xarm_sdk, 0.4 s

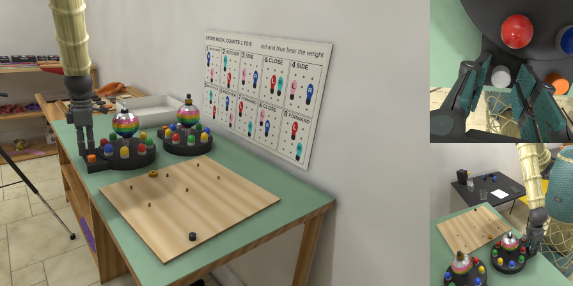R 557 82 873, 0 1 -100, -35 -94 0, 38. Camera 214 -872 1305, 66 64 -39, 71 -70 5
arm.set_servo_cartesian([557.0, 81.7, 872.8, -179.8, 0.3, -20.6])
arm.set_gripper_position(289)

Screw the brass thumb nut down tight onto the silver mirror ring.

arm.set_servo_cartesian([559.4, 61.8, 919.9, -179.4, 0.2, -20.1])
